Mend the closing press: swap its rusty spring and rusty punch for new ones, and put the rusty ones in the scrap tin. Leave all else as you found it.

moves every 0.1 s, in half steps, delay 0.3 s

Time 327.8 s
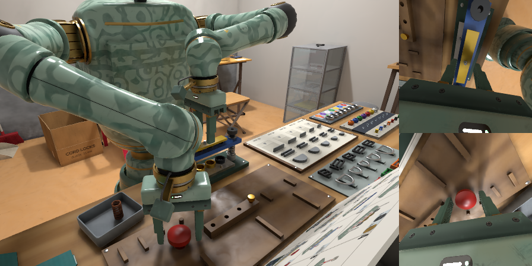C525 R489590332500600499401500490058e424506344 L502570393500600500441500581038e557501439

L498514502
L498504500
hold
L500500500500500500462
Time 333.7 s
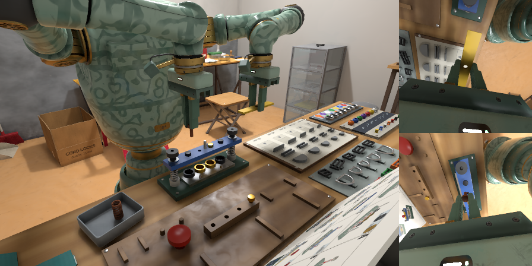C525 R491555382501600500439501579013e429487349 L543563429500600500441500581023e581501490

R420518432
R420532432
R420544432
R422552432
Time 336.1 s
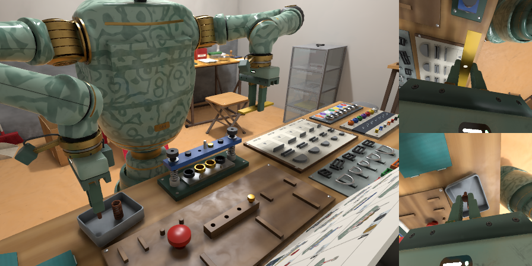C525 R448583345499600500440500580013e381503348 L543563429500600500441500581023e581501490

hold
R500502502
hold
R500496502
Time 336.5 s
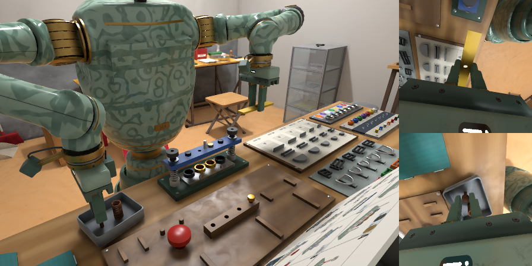C525 R448588345499600500440500580027e382505348 L543563429500600500441500581023e581501490

R500482500
R504470501500500498509
R521468503
R543476506
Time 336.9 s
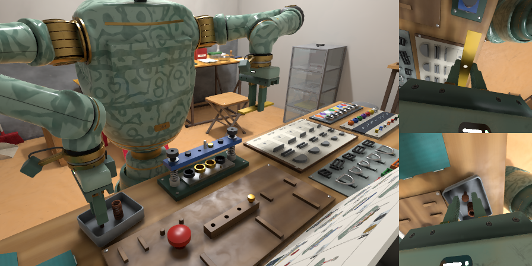C525 R448587345499600500440500580027e382505348 L543563429500600500441500581023e581501490

R574486510
R597496515
R609500517e615492482
R613500517500500500500
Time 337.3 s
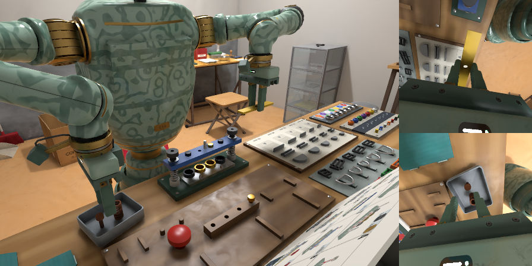C525 R457581346500600500440500580036e389502346 L542563429500600500441500581023e581501490

R615498516
R615498516
R613500515
R613500515
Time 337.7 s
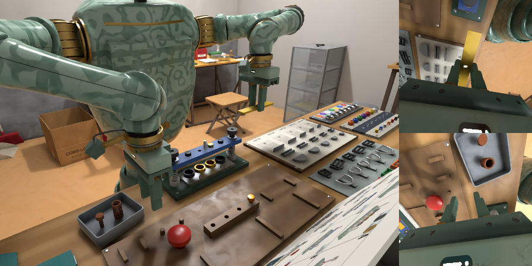C525 R477582348499600500440500580036e408501343 L543563429500600500441500581023e581501490

R615500516
R613500517
R609500515
R599498512500500498500
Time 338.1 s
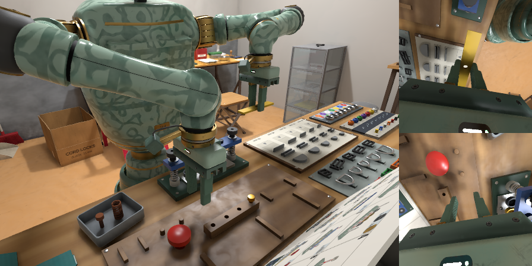C525 R505582352499600500440500580036e437504348 L543563429500600500441500581023e581501490

R574498510
R545498504
R520500501
hold
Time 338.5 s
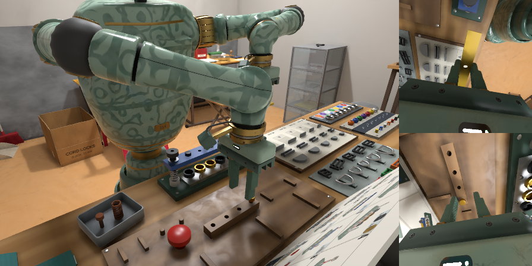C525 R523581355499600500440499580036e452507356 L543563429500600500441500581023e581501490

hold
hold
hold
hold
R498498498
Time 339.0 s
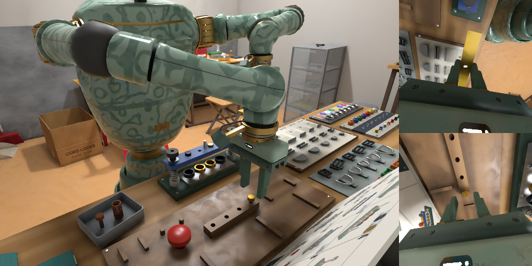C525 R528582355500600500440500580036e458509360 L543563429500600500441500581023e581501490

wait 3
R498500500
R496504499
R496512501
R498518500
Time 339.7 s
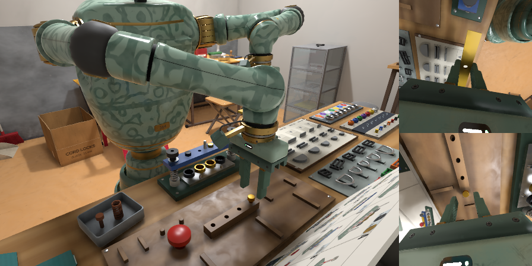C525 R527582355500600500440500580036e458508360 L543563429500600500441500581023e581501490

R498520502
R498518502
R498512500
hold
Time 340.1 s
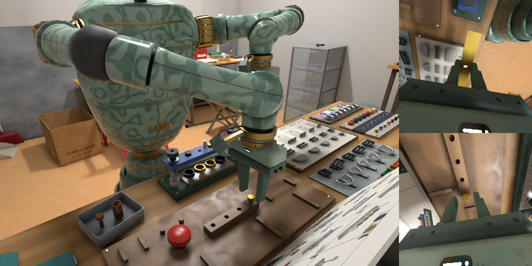C525 R527585354500600500440500580036e458511360 L543563429500600500441500581023e581501490

hold
R500498500500500500464
hold
hold
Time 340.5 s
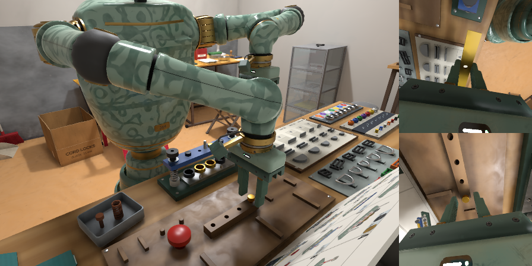C525 R527587354500600500440500580036e458512360 L543563429500600500441500581023e581501490

hold
R500496502
R500486500
R498468500
R498442502
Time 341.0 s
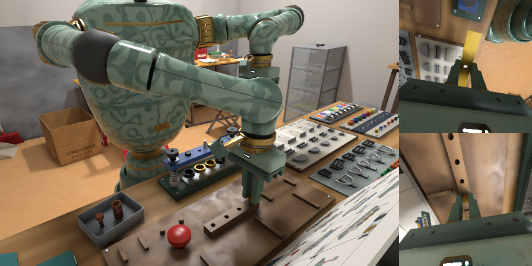C525 R527587354500600500440500580014e458512360 L543563429500600500441500581023e581501490

R495420507
R484408518
R470408534
R455420553
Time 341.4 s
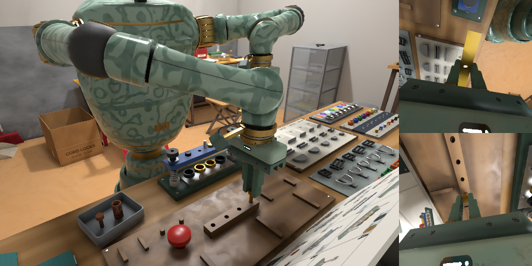C525 R527578355500600500440500580013e456505359 L543563429500600500441500581023e581501490

R441438571
R432464580500500502500
R431484582
R433496582
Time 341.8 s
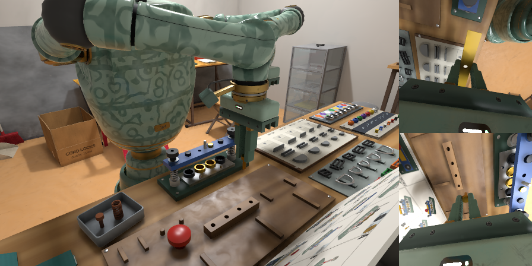C525 R520560363501600499440501580013e448492356 L543563429500600500441500581023e581501490

R436498578
R448500564
R460504548
R478520527
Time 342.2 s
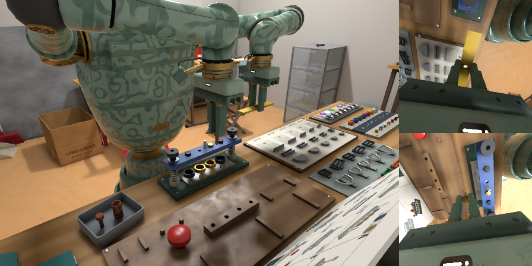C525 R508557378500600499440501580013e442489353 L543563429500600500441500581023e581501490

R492534513
R497538505
R498530502
R498516500
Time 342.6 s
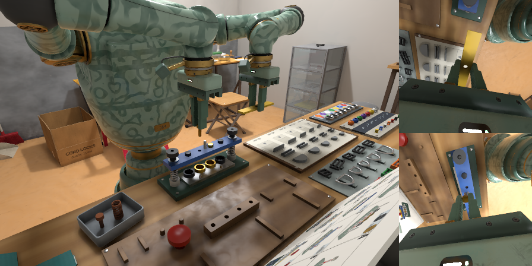C525 R500559388500600500440500580013e439489352 L543563429500600500441500581023e581501490

hold
hold
R500500502
hold
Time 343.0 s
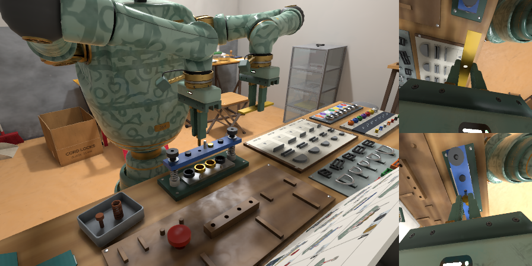C525 R499565389500600500440500580013e441493352 L543563429500600500441500581023e581501490

R500502500
R500504498
R500508498
R500512500
R498518502
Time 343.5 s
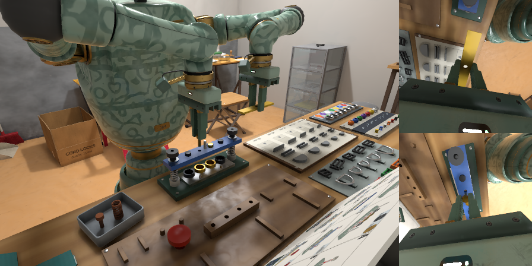C525 R500566389500600500440500580013e441493352 L543563429500600500441500581023e581501490

R498522502
R498524502
R500524500
R500520500
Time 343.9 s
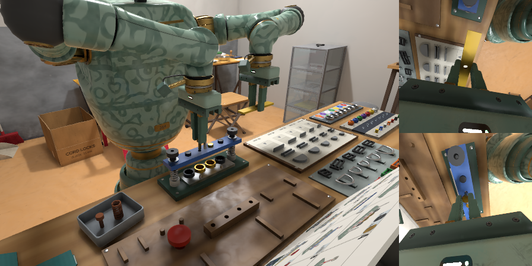C525 R500568389500600500440500580013e441495351 L543563429500600500441500581023e581501490

R500514500
R500508500
hold
hold
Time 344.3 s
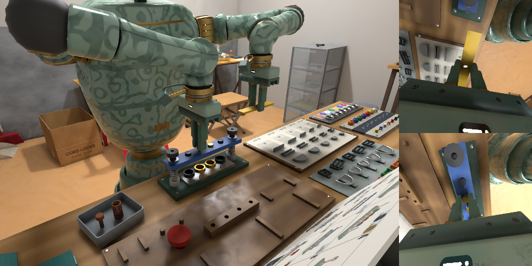C525 R500573389499600500440500580013e442498351 L543563429500600500441500581023e581501490

hold
R500500500500500498515
hold
hold
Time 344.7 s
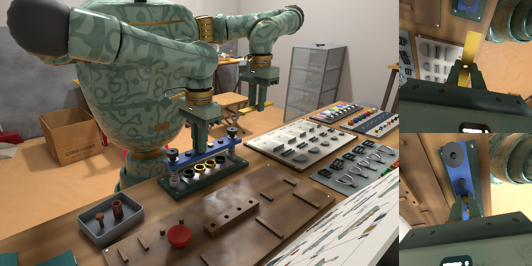C525 R500574389499600500440500580013e442498351 L543563429500600500441500581023e581501490

hold
R498490500
R498476500
R496458488500494500534
R494442469500482502500
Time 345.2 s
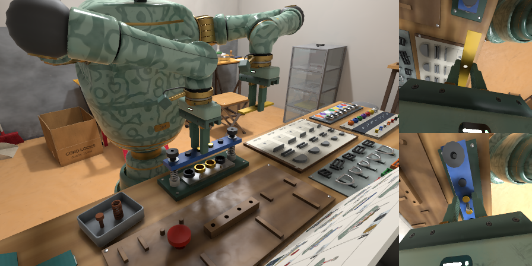C525 R500574389500600500440500580028e442498351 L543563429500600500441500581023e581501490

R491446449500472500500 L493498495
R489468435500466500500 L484498486
R486494427500464500500 L466498470
R486512425500462500500 L445498451
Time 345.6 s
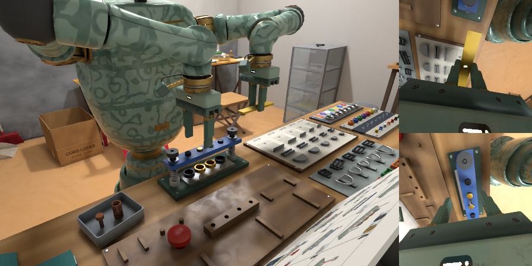C525 R499564383500600500431500572062e436492350 L542563429500600500441500581023e581501490

R486522425500462500500 L429500437
R486530425500462500500 L419500428
R486534427500462500500 L415498427
R486536427500460500500 L415498425
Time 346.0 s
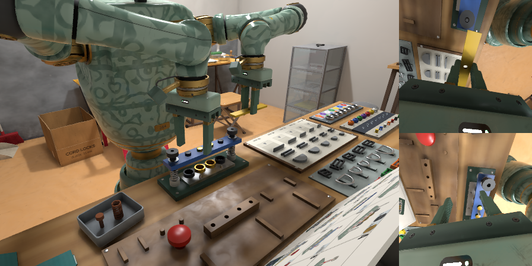C525 R496565367500600500414500551062e429492348 L532563420501600500441500581023e578499474

R486534427500460500500 L415498425
R488534427500462500500 L417498427
R488534427500462500500 L429504437
R486534427500460498500 L447514453
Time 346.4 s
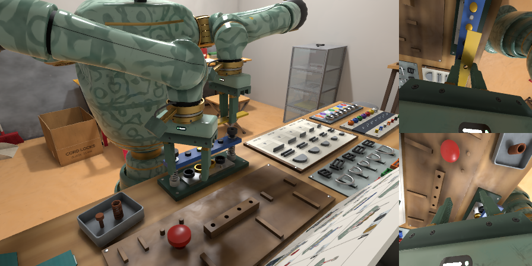C525 R493572353500600501404500528062e425495346 L517563406501600501441500581023e570497457

R487528437498466498500 L468522472
R491520453498474500500 L486528488
R496510470500482500500 L498524498
R498502488500492500500
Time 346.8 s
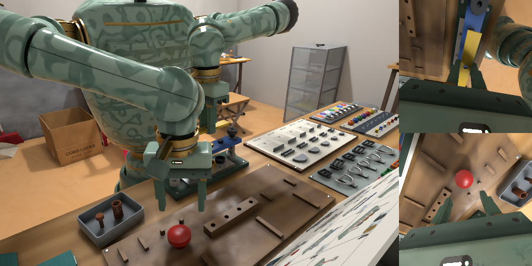C525 R490580336500600501400500498062e423500345 L503565393501600500441500581023e557498440

hold
hold
hold
L500500500
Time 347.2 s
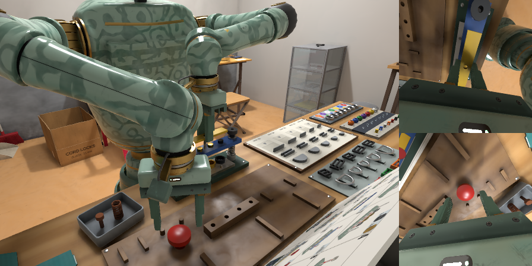C525 R489581332500600500400500490062e423501345 L502569393500600500441500581023e557501439

hold
R500500502 L500500500
R501500504
hold
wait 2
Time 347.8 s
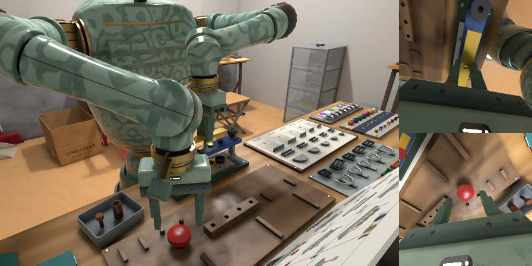C525 R489581332500600500400500490062e423501345 L502569393500600500441500581023e557501439

R500500498 L498500500
R499504496 L498504500
R498510498 L498508502
R498516500 L500512502
R498526500 L500516502
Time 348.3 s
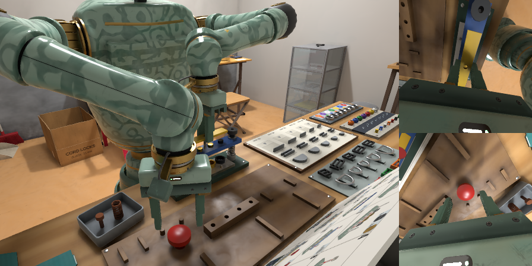C525 R489581332500600500400500490062e423501345 L502569393500600500441500581023e557501439

R500534500 L500520500
R500530500 L500518500
R498520502 L500514502
R498510502
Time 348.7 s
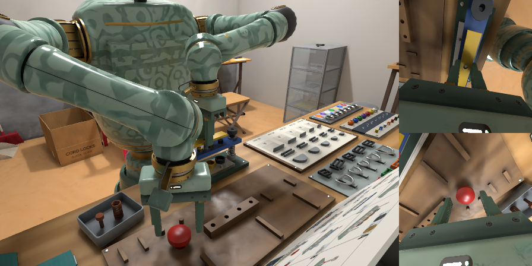C525 R489587332500600500400500491062e424505345 L502573393500600500441500581023e557504439

hold
L498498500
R500498500500500500460
R500498500500500500460
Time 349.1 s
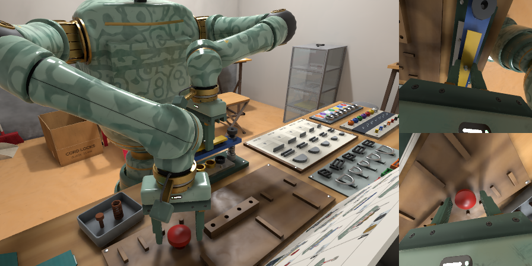C525 R489590332500600500400500490062e424506344 L502575393500600500441500581023e557505439

R500498500500500500460
R500498500500500500490
R500498500500500500490
R498500502500500500490
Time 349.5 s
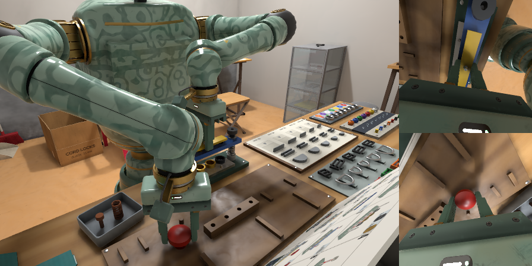C525 R489590332500600500400500490042e425506344 L502575393500600500441500581023e557505439

R498500502
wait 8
L500498502500500500517
R498500500
hold
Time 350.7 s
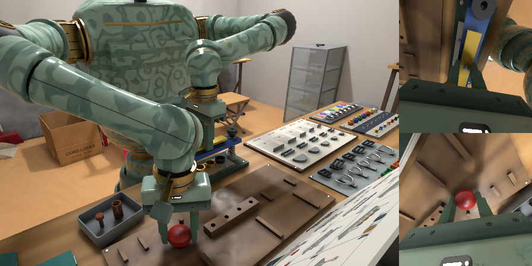C525 R489590332500600500400500490042e425506344 L502575393500600500441500581023e557505439

hold
R500492500 L498492500
R500478500 L498478500
R500452502 L503454506500500500520
R499426504500498500500 L512428512
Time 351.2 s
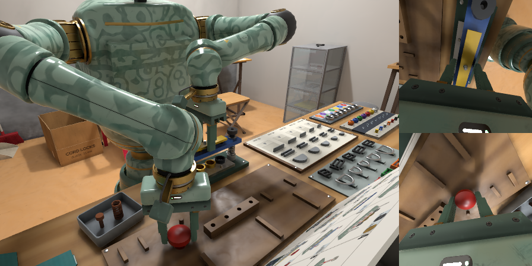C525 R489590332500600500400500490042e424506344 L502574393500600500441500581040e557505439

R502410518500492500500 L526418529
R510402541500480500500 L545424546
R515406561500472500500 L563446562
R516416570500466500500 L572472571
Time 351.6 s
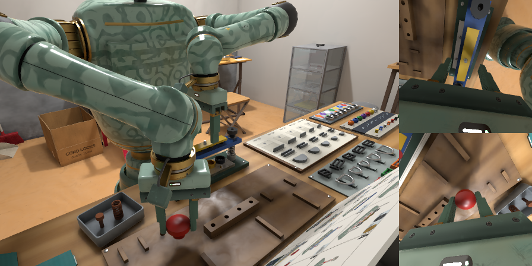C525 R489579332500600500401500489042e422498345 L504563394500600500441500581060e559495443

R516438574500462502500 L577492576
R517464576500462502500 L579498578
R517486578500464500500 L579500578e549522604
R517496578502464500500 L579502578e541524609
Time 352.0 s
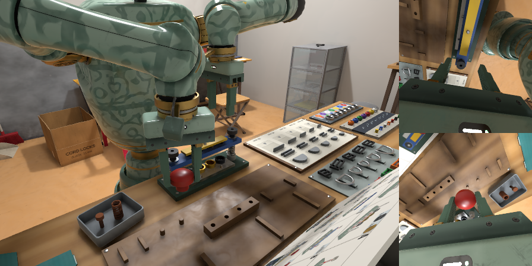C525 R492560345500600500405500469042e423488347 L517554407500600499441501581060e571491460

R517498576502462500500 L575502574
R517500576502462500500 L570502569
R517498576500462500500 L557500559
R517498576500464500500 L540500541
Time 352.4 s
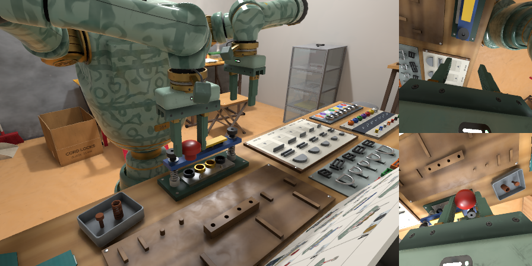C525 R496557361500600500417500444042e428485349 L534554423500600499441501581060e580495483

R516498574502464500500 L523500523
R514500575502462500500
R514504569502466500500
R513512561500472500500
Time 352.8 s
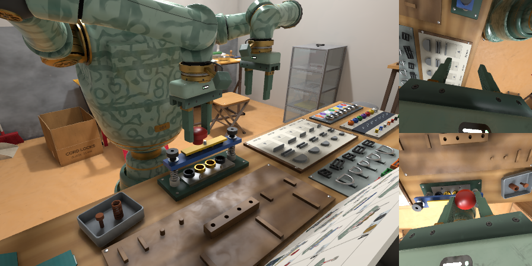C525 R499557375500600499433499426042e434484352 L544554433500600499441500581060e581497496

R508520541500480498500
R503526520
R499522506502498500500
hold
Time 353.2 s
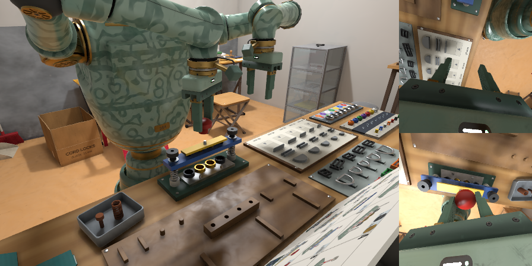C525 R503559391499600500455499411042e444485356 L545554434500600500441500581060e581498497

R500502500
hold
hold
R500500500
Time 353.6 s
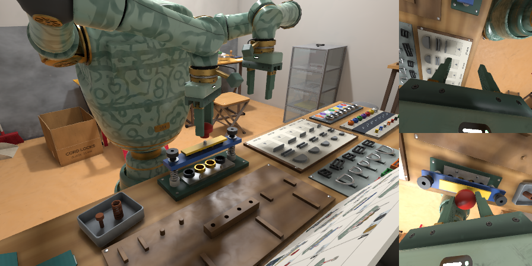C525 R503563392500600500457500410042e445487356 L545554434500600500441500581060e581498497

R502504500
R500510500
R500514500
R500516500
R500516500
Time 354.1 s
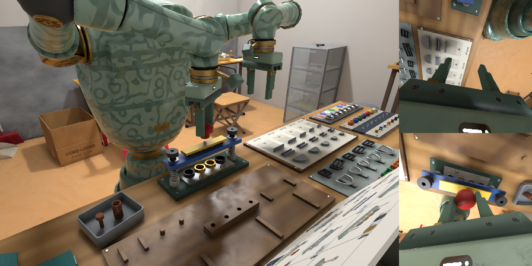C525 R503563392500600500457500410042e445487356 L545554434500600500441500581060e581498497

R498510500
hold
hold
R500504502500544500500
